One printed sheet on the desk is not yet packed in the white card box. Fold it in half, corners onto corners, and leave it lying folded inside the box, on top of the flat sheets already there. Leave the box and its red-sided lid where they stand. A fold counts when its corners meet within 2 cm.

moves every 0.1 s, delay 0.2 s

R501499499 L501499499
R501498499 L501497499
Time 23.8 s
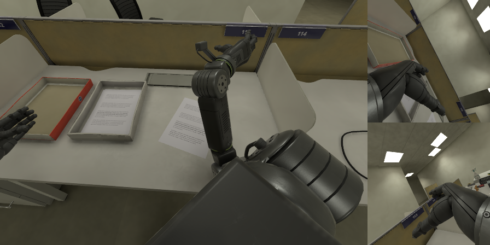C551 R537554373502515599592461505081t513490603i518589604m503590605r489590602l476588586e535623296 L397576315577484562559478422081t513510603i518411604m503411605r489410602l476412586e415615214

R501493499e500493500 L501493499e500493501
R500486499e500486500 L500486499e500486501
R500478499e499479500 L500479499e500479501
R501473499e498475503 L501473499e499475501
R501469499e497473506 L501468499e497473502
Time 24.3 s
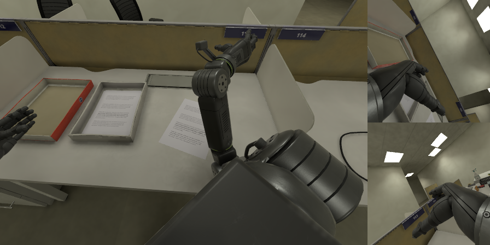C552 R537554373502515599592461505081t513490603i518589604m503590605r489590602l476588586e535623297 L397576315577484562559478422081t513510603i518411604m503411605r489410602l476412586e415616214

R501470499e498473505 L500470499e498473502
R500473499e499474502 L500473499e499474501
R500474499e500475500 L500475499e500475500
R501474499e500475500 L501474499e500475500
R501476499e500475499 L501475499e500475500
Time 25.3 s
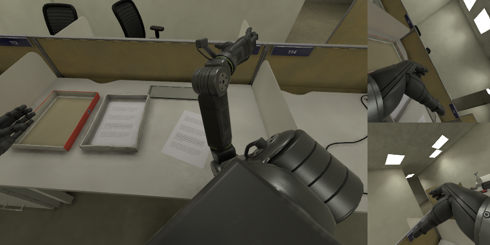C551 R537552373502515599592461505081t513490603i518589604m503590605r489590602l476588586e535623298 L398575315577484562559478422081t513510603i518411604m503411605r489410602l476412586e414615214

R501475499e500475500 L501475499e500475500
R501476499e500476499 L501476499e501475500
R501480499e501477495 L501480499e502477500
R501486499e502483494 L501486499e503482500
hold
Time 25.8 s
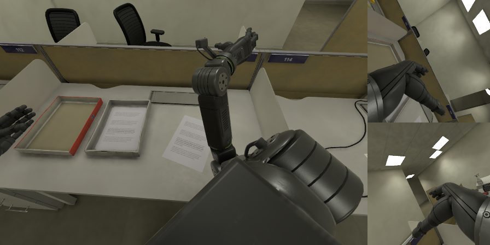C552 R537553373502515599592461505081t513490603i518589604m503590605r489590602l476588586e535623298 L398575315577484562559478422081t513510603i518411604m503411605r489410602l476412586e414615214

hold
R500499499 L500499499
hold
hold
hold
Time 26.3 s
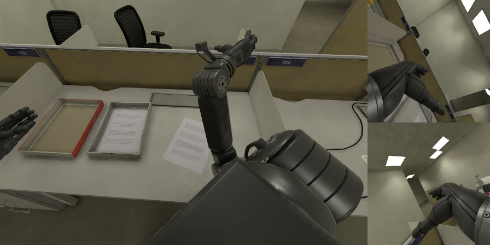C551 R537554373502515599592461505081t513490603i518589604m503590605r489590602l476588586e535623296 L398577315577484562559478422081t513510603i518411604m503411605r489410602l476412586e415615214

Ri500501500
Rt500495498i500506497m500503498r500501500
Rt499488494i500513493m500510495r500506497l500503498
Rt500483490i500516490m500513492r500510494l499508494
Rt500484488i500518487m500517488r500517488l498514488
Rr500513491l498515486
Rt500495494m500508493
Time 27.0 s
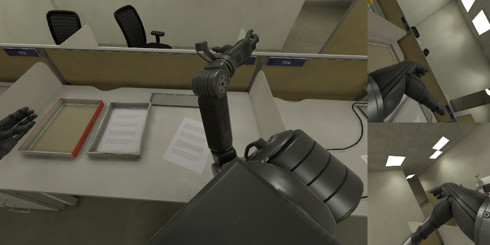C551 R537554373502515599592461505081t512479599i518597601m503598601r489595600l476590584e535623296 L397577315577484562559478422081t513510603i518411604m503411605r489410602l476412586e415615214

Rr500506495
Rl500502497
R499500499
R491506502498497495500r500501499l500501499e508501498
R473521507494491487500e523502492
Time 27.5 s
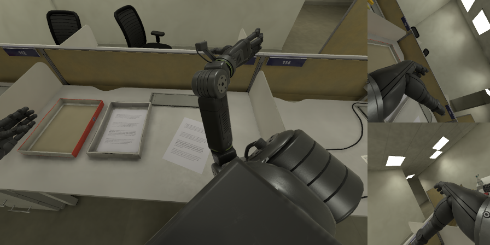C551 R537554373502515599592461505081t513469589i518610590m503610591r489610589l474605570e535623296 L397577315577484562559478422081t513510603i518411604m503411605r489410602l476412586e415615214

R451546509487484476500e542502485
R434579505480477467500e559499479
R429617491473472459500e573492474
R438649470468468455500e580483472
R461667444464468454500e579474474
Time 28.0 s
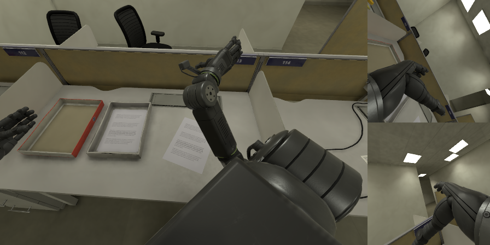C551 R521569376492529595578442525081t513469589i518610590m503610591r489611588l474605569e548623292 L397577315577484562559478422081t513510603i518411604m503411605r489410602l476412586e415615214

R489663425463470458500e571468478
R513640419467475464500e558468484
R523601430474482473500e542473491
R519558454483489484500
R510525478
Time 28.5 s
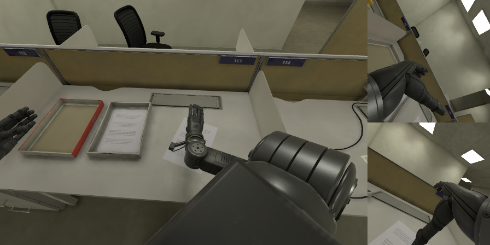C551 R506637353491577563511438578081t513469589i518610590m503610591r489611588l474606569e579613280 L397577315577484562559478422081t513510603i518411604m503411605r489410602l476412586e415615214

hold
hold
hold
hold
hold
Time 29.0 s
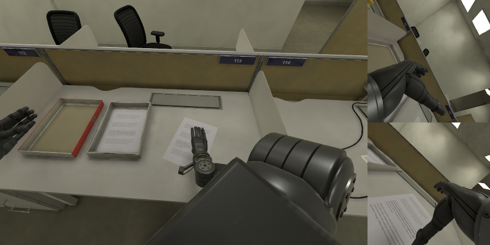C551 R511652341497587550496450587081t513469589i518610590m503610591r489611588l474606569e585609279 L397577315577484562559478422081t513510603i518411604m503411605r489410602l476412586e415615214

hold
R501499499
hold
R501499498
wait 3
R500502502499501500500t500502502i500497502m500498502r500498502l501498503
R500505506496503500500t500505505i500494505m500493507r500492506l501496505e492507495
R500511513492507501500m500490508r500494505e485514491
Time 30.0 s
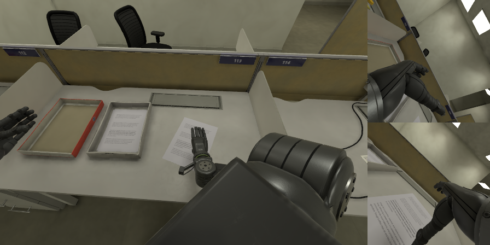C551 R511652340497587550496450587081t513469589i518610590m503610591r489611588l474606569e585608279 L397576315577484562559478422081t513510603i518411604m503411605r489410602l476412586e415615214

R500516518489510502500i500495504m500495504r500495504l501496505e477519489
R499520522487512502500i500494504m500496503r500495504l501495505e469523489
R500523525485513502500t500501501r500496503e462525489
R500525526484514503500t500502501i500497502e456525492
R500525527483514503500t500503502e452524496
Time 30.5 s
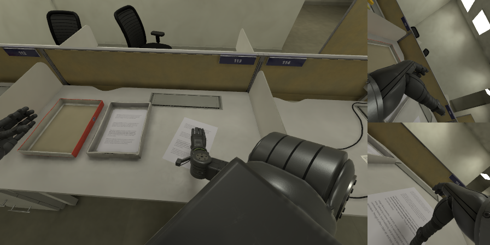C551 R511658346500592539506461592081t513474594i518603596m503602598r489604594l476600576e578615276 L397577315577484562559478422081t513510603i518411604m503411605r489410602l476412586e415615214

R500525527483514503500i500499500m500499500e448521500
R500525527484514503500t500507504i500495502m500497501e447518506
R500525523486512502500t500501501i500501500m500500499e455511513
R500523519488510502500t500504502i500498501m500498500
R500519513491508501500t500498500i500503499m500501500
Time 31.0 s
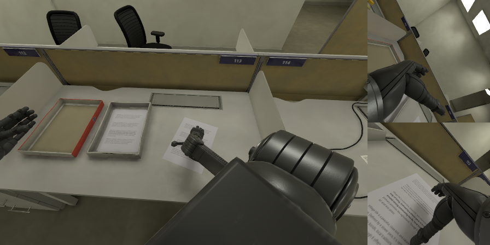C551 R511670358501599513528487595081t513478597i518598598m503600599r489601596l476597578e557625275 L397577315577484562559478422081t513510603i518411604m503411605r489410602l476412586e415615214

R501516509495505501500m500501500
R501513504t500498499i500502499
R501511501499501500500
R500507500
R501505499
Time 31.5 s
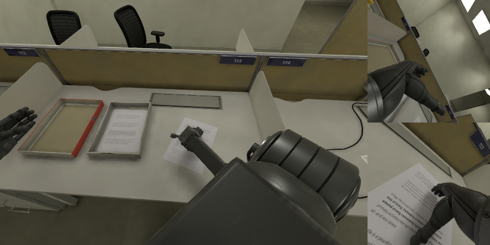C552 R511679364500600500538500592081t513479598i518600598m503600599r489601596l476597578e547626280 L397577315577484562559478422081t513510603i518411604m503411605r489410602l476412586e415615214

R501503499
hold
hold
Rt500502501i500497502m500497502r500497502l500498502
Rt500508505i500492505m500492505r500491505l500493506
R501501499t500512506i500488507m500488507r500488506l500490508
